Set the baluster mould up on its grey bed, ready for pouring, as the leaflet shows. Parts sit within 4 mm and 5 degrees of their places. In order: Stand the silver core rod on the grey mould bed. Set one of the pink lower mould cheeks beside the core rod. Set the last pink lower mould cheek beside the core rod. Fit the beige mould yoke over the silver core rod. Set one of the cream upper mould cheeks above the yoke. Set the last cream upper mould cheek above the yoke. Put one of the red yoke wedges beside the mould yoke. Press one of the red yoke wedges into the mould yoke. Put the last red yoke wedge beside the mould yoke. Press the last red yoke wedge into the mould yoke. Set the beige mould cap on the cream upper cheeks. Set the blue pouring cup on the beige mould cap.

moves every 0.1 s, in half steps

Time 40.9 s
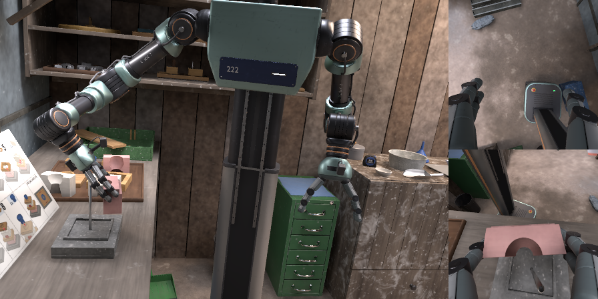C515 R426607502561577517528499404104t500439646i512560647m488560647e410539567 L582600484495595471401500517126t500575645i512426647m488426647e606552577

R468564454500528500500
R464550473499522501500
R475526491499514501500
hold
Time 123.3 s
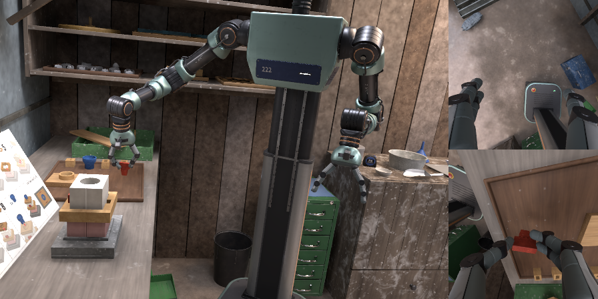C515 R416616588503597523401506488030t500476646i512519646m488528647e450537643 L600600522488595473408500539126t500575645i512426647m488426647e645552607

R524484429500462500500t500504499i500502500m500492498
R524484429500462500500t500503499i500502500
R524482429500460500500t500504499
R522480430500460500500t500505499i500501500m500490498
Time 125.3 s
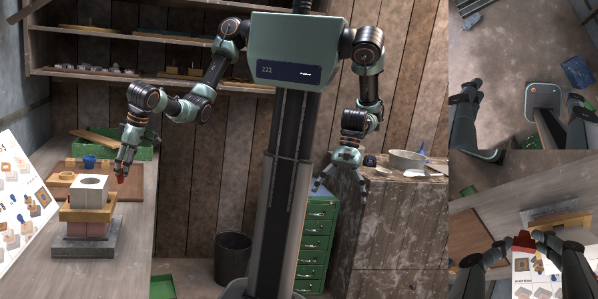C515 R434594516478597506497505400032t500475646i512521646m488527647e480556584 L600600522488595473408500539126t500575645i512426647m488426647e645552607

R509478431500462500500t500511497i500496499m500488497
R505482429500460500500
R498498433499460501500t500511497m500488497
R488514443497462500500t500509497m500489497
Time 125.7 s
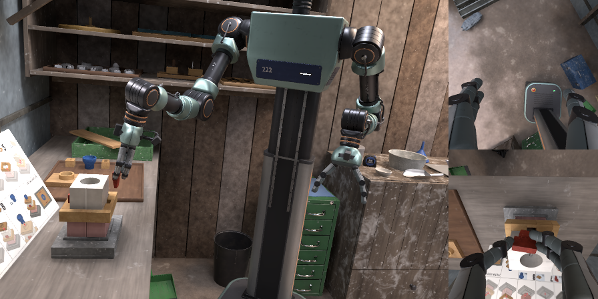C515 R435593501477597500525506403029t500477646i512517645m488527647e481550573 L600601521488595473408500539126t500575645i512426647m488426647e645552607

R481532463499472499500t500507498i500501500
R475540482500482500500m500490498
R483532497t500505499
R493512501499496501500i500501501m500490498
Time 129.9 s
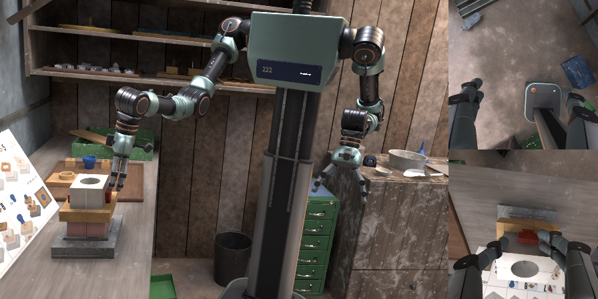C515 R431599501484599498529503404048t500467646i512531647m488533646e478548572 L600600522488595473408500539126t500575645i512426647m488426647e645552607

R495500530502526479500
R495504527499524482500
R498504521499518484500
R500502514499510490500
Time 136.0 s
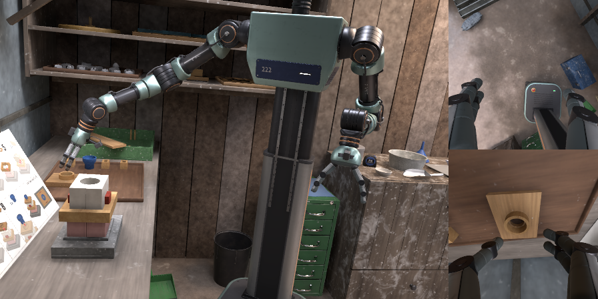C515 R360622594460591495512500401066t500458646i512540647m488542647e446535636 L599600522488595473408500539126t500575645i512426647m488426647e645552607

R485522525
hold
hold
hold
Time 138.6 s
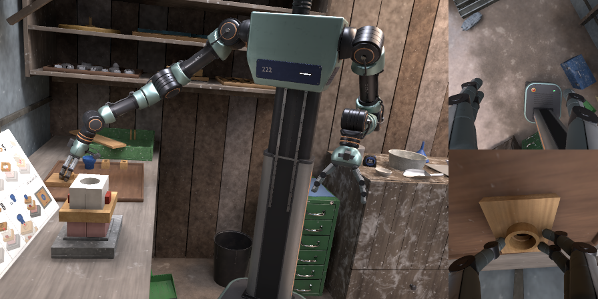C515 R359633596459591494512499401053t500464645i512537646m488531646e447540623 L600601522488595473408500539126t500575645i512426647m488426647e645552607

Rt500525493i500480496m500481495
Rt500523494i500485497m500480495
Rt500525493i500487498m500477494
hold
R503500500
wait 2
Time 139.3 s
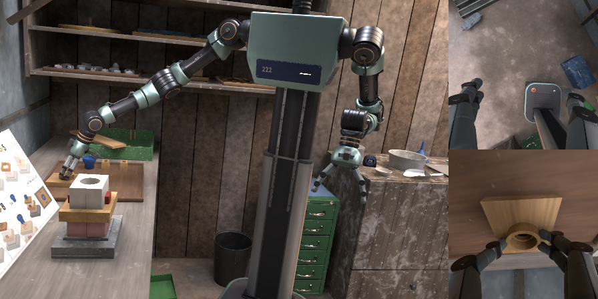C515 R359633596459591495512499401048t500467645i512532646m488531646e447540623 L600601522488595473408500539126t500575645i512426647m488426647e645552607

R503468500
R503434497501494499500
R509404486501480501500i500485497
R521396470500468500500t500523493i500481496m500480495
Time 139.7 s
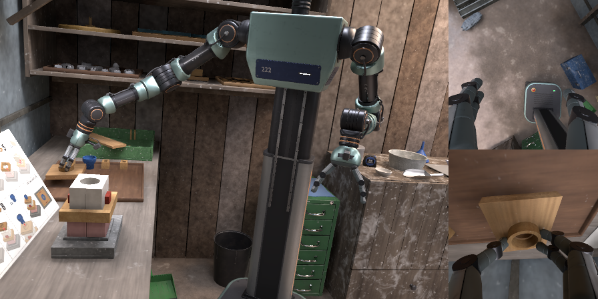C515 R359620594459591492520500402045t500469645i512534647m488528646e446536634 L599600522489595473408500539126t500575645i512426647m488426647e645552607

R534402449500462500500
R540414432500460500500
R548426420500460500500
R550434415500460497500
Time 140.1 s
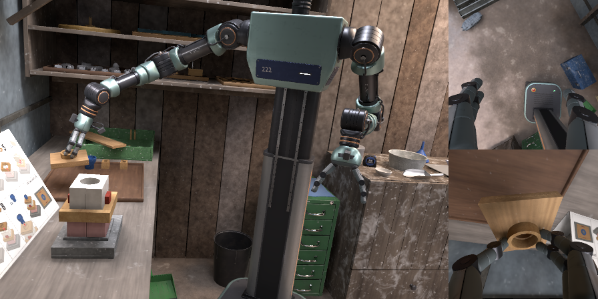C515 R368604580463591482546501411045t500468645i512533647m488528647e441523644 L600600522488595473408500539126t500575645i512426647m488426647e645552607

R551442414500460497500
R551446411499460499500
R553452410500460500500
R554456408500462500500
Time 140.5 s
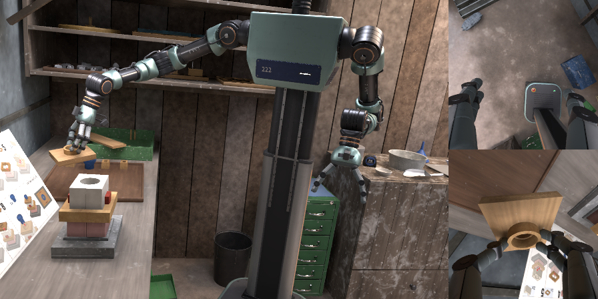C515 R378594561471592472569500428045t500468645i512533647m488528647e440522642 L599600522488595473408500539126t500575645i512426647m488426647e645552607

R554458406500460500500
R554460406499460499500
R554464406499462499500
R554466406499462501500
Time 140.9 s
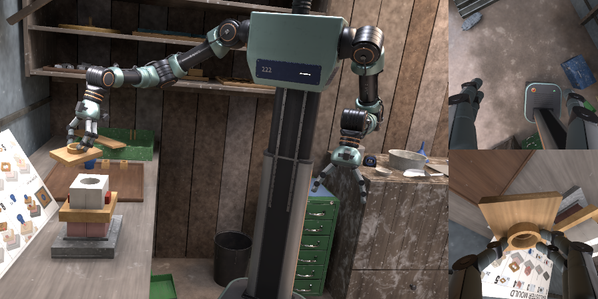C515 R389587542480592465586500449045t500468645i512533647m488528647e442531632 L599600522488595473408500539126t500575645i512426647m488426647e645552607

R556468404499462501500
R556472404500462500500
R557476403500460500500
R556478404500462500500
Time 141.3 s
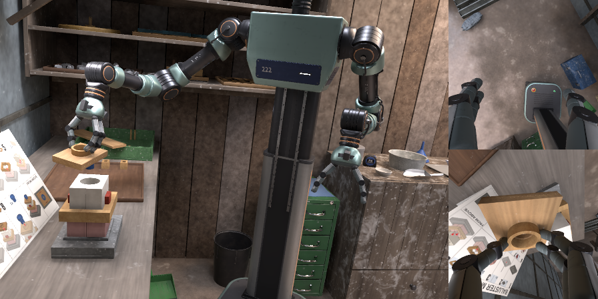C515 R400582522490591461597500475045t500468645i512533647m488528647e447541614 L599601522488595473408500539126t500575645i512426647m488426647e645552607

R557482403500462500500
R556486404500462500500
R555496407499462501500
R551508414499464501500
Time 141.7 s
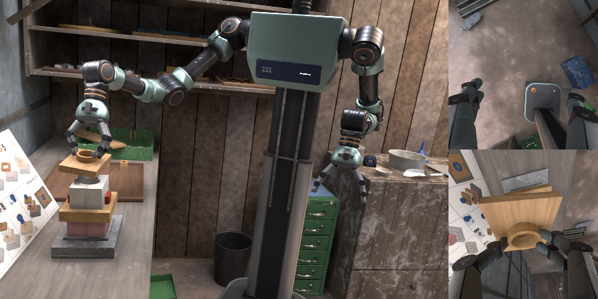C515 R411581502501591460600500502045t500468645i512533647m488528647e454543592 L600601521488595473408500539126t500575645i512426647m488426647e645552607

R537528438500472500500
R522538465500480500500
R510528488500490500500
R503510500499496501500
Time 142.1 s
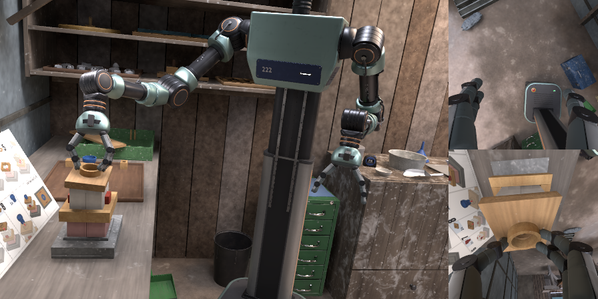C515 R416587495506592460599499514045t500469645i512533647m488528647e458542583 L600601521488595473408500539126t500575645i512426647m488426647e645552607

R500498503m500480493
hold
hold
R500498503499500499500
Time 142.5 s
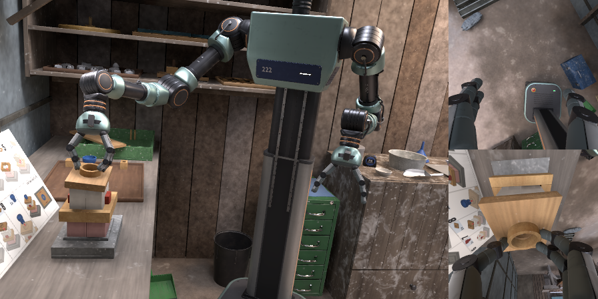C515 R416587495506591460599500515045t500469645i512533647m488528647e458542583 L600601522488595473408500539126t500575645i512426647m488426647e645552607

R498498504497500497500
R498498504496500496500
R498496504496500496500
R500496506496502496500
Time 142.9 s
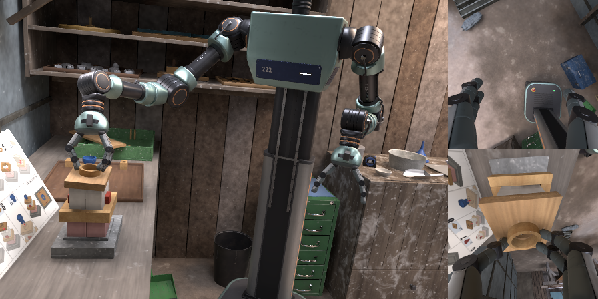C515 R415587495509590458599497515045t500469645i512533647m488528647e457541584 L600601522488595473408500539126t500575645i512426647m488426647e645552607

R500498506496502496500
R501498504496500496500
R501496504496500496500
R501496504496500496500
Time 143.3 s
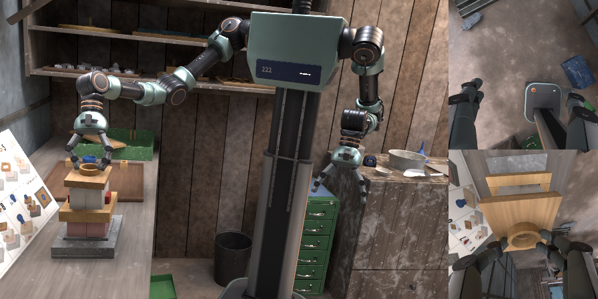C515 R415587496512588455599494514045t500469645i512533647m488528647e456541585 L600601522488595473408500539126t500575645i512426647m488426647e645552607

R501498504496500496500
R500498503496500496500
R500498503
R500500503499500499500
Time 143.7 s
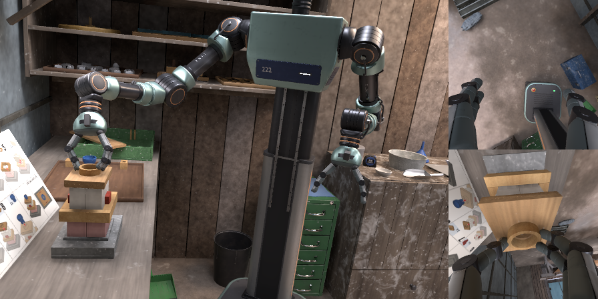C515 R415587496514587453599492514045t500469645i512533647m488528647e455541586 L600601522488595473408500539126t500575645i512426647m488426647e645552607

R503504503
R503506503
R504508502
R503506500
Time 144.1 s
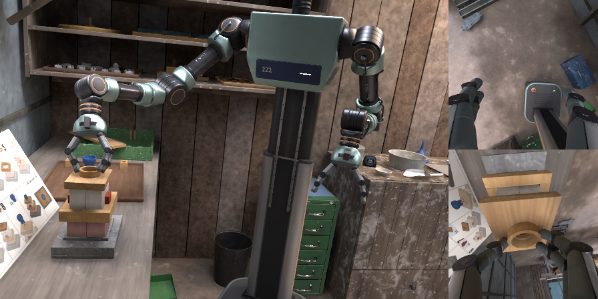C515 R415589496515587453599491514045t500468645i512533647m488528647e456541586 L600601522488595473408500539126t500575645i512426647m488426647e645552607

R501508501
R501506501
R503506503
hold
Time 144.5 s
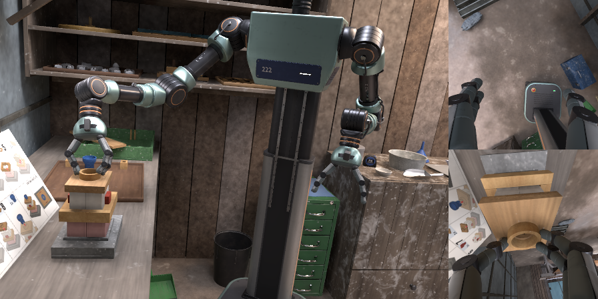C515 R415590496515587453599491514045t500468645i512533647m488528646e456542586 L600601522488595473408500539126t500575645i512426647m488426647e645552607

R501502504
hold
Rt500522494m500479493
Rt500517496i500486497m500484495
Rt500506499i500495499m500494499
Rt500499500i500501500m500501500
R501500504t500498500i500502500m500503500
R501498504t500497500i500503500m500504500
Rt500496500i500504500m500505500
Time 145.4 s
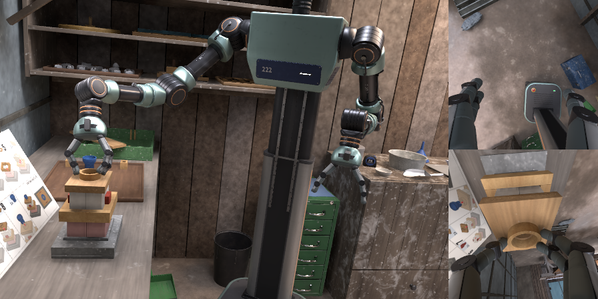C515 R415590496515587453599491514050t500466645i512536647m488529646e456542586 L600601522488595473408500539126t500575645i512426647m488426647e645552607

R501496501t500493500i500506500m500512500
Rt500495500i500503500m500513500
hold
Rm500502500
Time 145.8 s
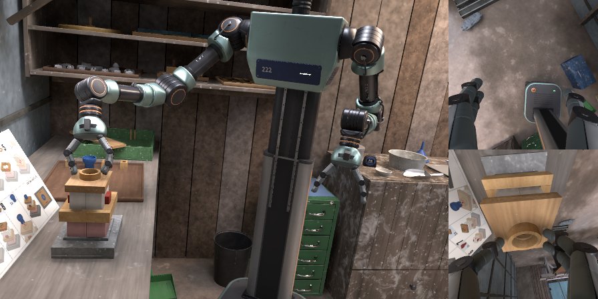C515 R415590496514587453599491514063t500460645i512540647m488541646e456542586 L600601522488595473408500539126t500575645i512426647m488426647e645552607

hold
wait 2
Rm500499500
R504496502
hold
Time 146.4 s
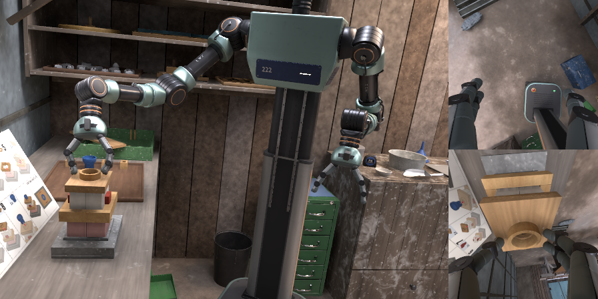C515 R415590496514587453599491514063t500460645i512540647m488540646e456542586 L600601522488595473408500539126t500575645i512426647m488426647e645552607

hold
hold
R501468504500502500500
R498440510500508500500t500497500i500502500m500502500
R486440526501514501500
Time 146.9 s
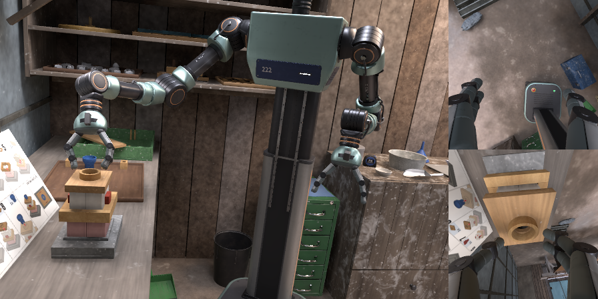C515 R415584496513587453599492512064t500460645i512540647m488540646e455541587 L600601521488595473408500539126t500575645i512426647m488426647e645552607

R476466547501520501500
R462496571503526500500
R455518589503532500500
R453534596503534500500
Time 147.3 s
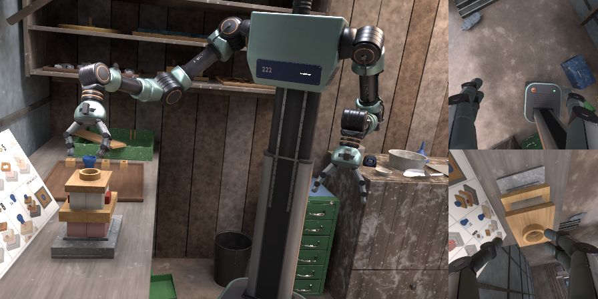C515 R407582509504588453600492494067t500457645i512541647m488542646e450542601 L600601522488595473408500539126t500575645i512426647m488426647e645552607

R456540596504534502500
R457542595504534502500
R459544596504536502500
R461542596503536500500
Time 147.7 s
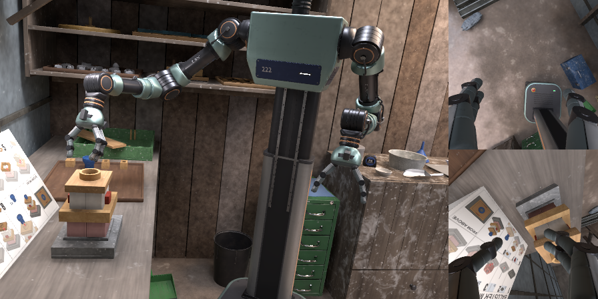C515 R398591529492589456595493470067t500457645i512542647m488542646e447541620 L600601522488595473408500539126t500575645i512426647m488426647e645552607

R461542596503534500500
R463540598504534499500
R464540599504534499500
R466538601506536500500
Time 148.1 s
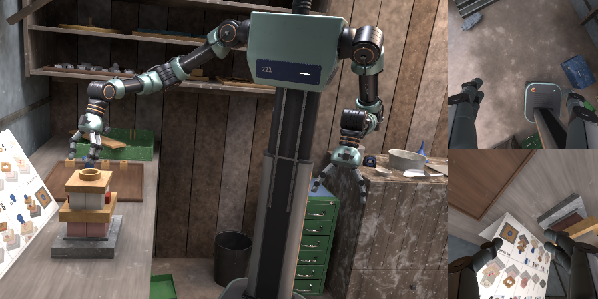C515 R389600549483591461585494447067t500457645i512542647m488542646e445534635 L599601522488595473408500539126t500575645i512426647m488426647e645552607

R467538599506536500500
R468534598504534499500
R467534602504534499500
R468532604504534499500
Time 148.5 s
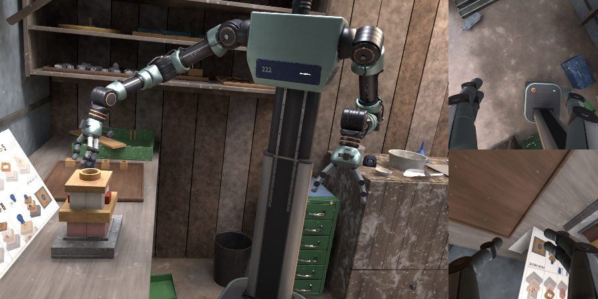C515 R382608569475592470569495428067t500457645i512542647m488542646e443526645 L599601522488595473408500539126t500575645i512426647m488426647e645552607

R473530602503534500500
R472526605504536499500
R474524604503536497500
R474522607503536497500
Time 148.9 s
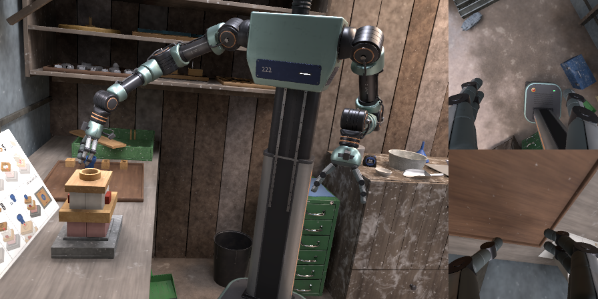C515 R375614591469593479549496413067t500457645i512542647m488542646e442519651 L599600522488595473408500539126t500575645i512426647m488426647e645552607

R477520607503534497500
R477516607504534499500
R478514611504536499500
R479512610503536497500
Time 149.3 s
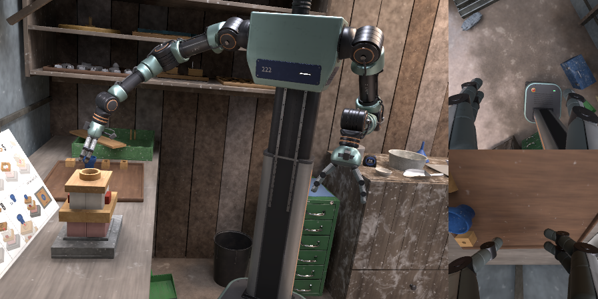C515 R370619613467594489526498403067t500457645i512542647m488542646e441514654 L599600522488595473408500539126t500575645i512426647m488426647e645552607

R482510610502534496500
R485508610503534497500
R487506606503534497500
R491506590503530497500
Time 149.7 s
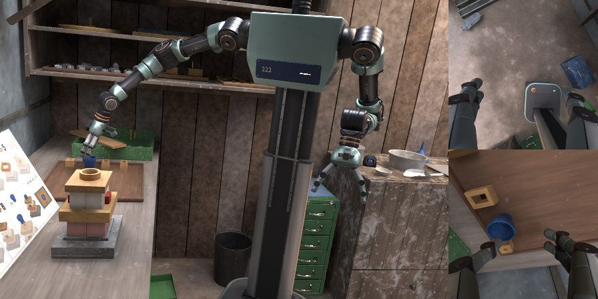C515 R366621636467594498502499400067t500457645i512542647m488542646e442513655 L599600522488595473408500539126t500575645i512426647m488426647e645552607

R496508569502522496500
R499506537501512499500
hold
hold
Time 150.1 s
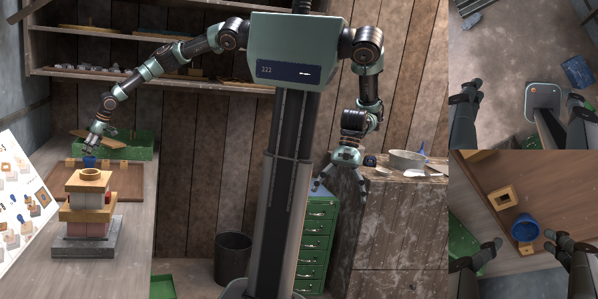C515 R365622645469595502491499400067t500457645i512542647m488542646e444516656 L600600522488595472408500539126t500575645i512426647m488426647e645552607

hold
R503496500
R501500499
R496514496
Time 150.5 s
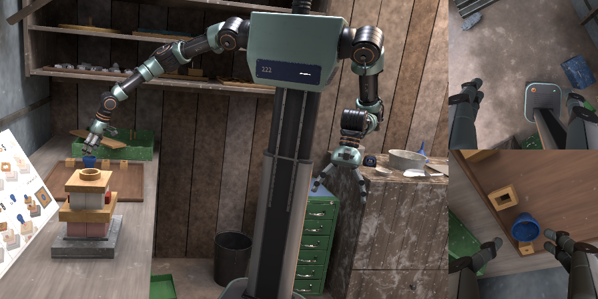C515 R365622645469595502491500400067t500457645i512542647m488542646e444516656 L600600522488595473408500539126t500575645i512426647m488426647e645552607

R493532493500498500500
R496542493
R502538496
R503522497
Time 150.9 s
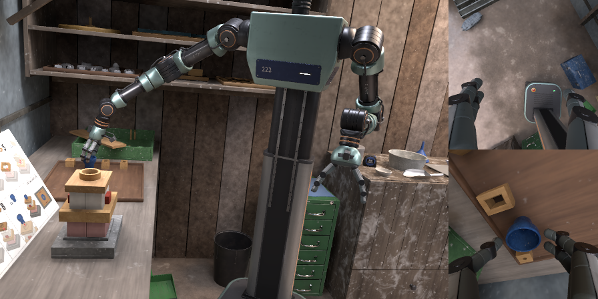C515 R364630644469595502492499400067t500457645i512542647m488542646e446528649 L599600522488595472408500539126t500575645i512426647m488426647e645552607

hold
hold
hold
Rt500505500i500495500m500495500
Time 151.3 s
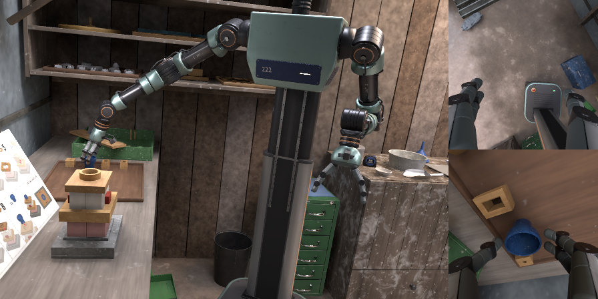C515 R364631644469595502492500400067t500457645i512542647m488542646e447529648 L600600522488595473408500539126t500575645i512426647m488426647e645552607

hold
Rt500505500i500495500m500495500
R503498500t500505500i500495500m500495500
Rt500505500i500495500m500495500
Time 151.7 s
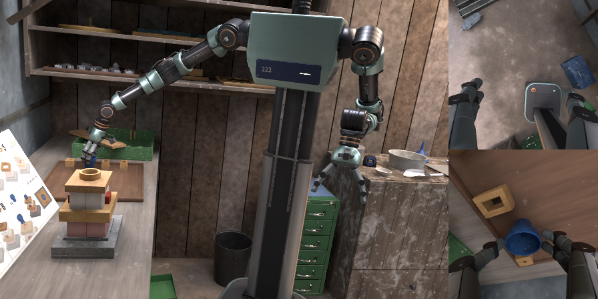C515 R364631644469595502492500400057t500462645i512536647m488537646e447529649 L599600522488595473408500539126t500575645i512426647m488426647e645552607

Ri500495500m500495500
Rt500499500i500499500m500495500
Rt500504500i500497500m500497500
Rt500510499i500493499m500494499
Rt500515497i500490498m500492498
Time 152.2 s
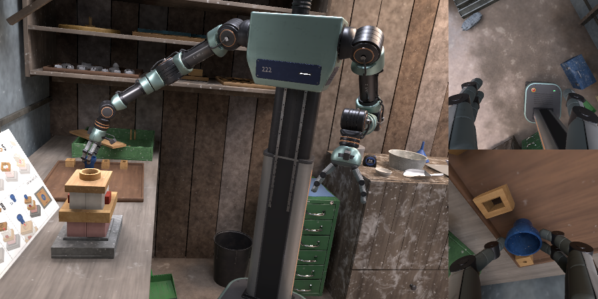C515 R364631644469595502492500400052t500464645i512534647m488534647e447529649 L600600522488595473408500539126t500575645i512426647m488426647e645552607

Ri500490498m500491498
Rt500514497i500488498m500489498
hold
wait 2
R500466500
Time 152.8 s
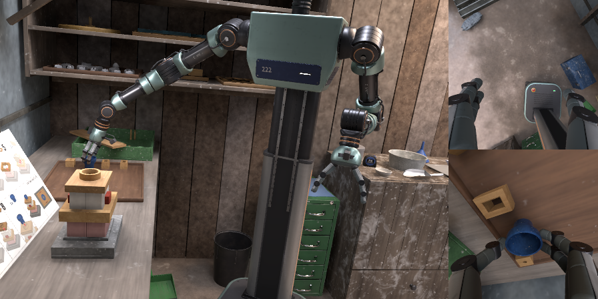C515 R364631644469595502492499400051t500466645i512534647m488534646e447529649 L600600522488595473408500539126t500575645i512426647m488426647e645552607

R500438492501496501500
R505432465503490500500
R513450435500484497500
R516462406499478499500
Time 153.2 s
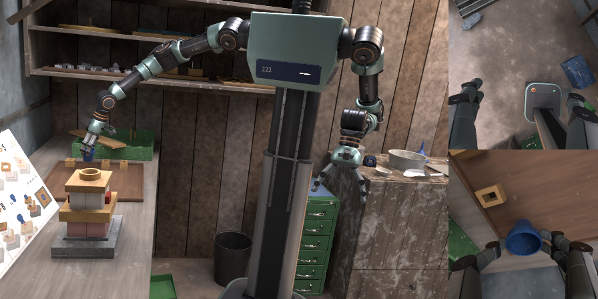C515 R365619635469595500500500400051t500466645i512534647m488534646e442514655 L600600522488595472408500539126t500575645i512426647m488426647e645552607

R518470390500476500500
R521474385500476500500
R522474386499476499500
R525472386499474499500
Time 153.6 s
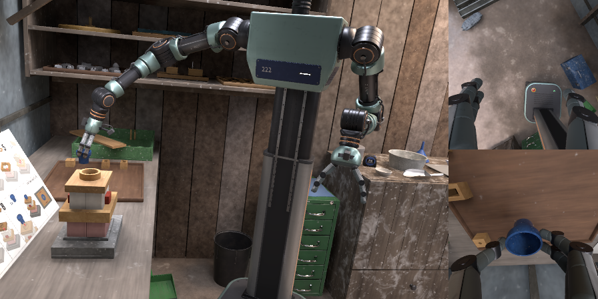C515 R369614612470595495518500402051t500466645i512534647m488534646e440511652 L599601522488595473408500539126t500575645i512426647m488426647e645552607

R528470389500474500500
R529468391500474500500
R531468389499474499500
R532466391497474500500
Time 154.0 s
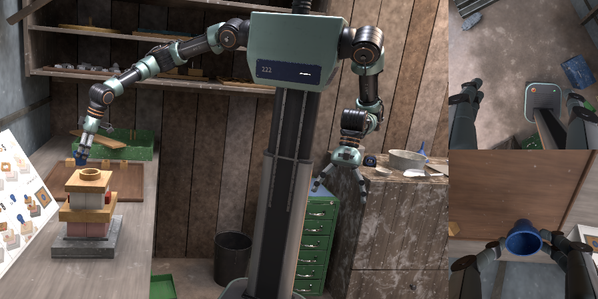C515 R375608589472595489535500406051t500466645i512534647m488534646e440517648 L600600522488595473408500539126t500575645i512426647m488426647e645552607

R533466392499476501500
R535462391500474500500
R536460392500474500500
R538456394500474500500
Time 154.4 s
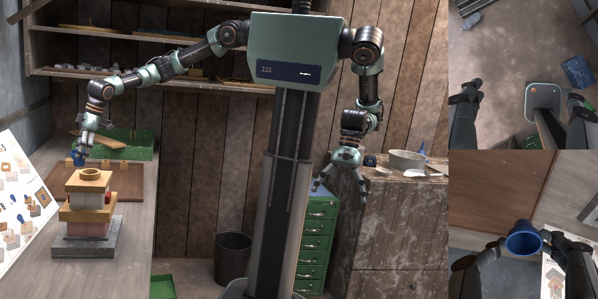C515 R382601567474595484552500414051t500466645i512534647m488534646e442527640 L599600522488595473408500539126t500575645i512426647m488426647e645552607

R539458398500476500500
R540456397500476500500
R542454395500474500500
R543452400500474500500
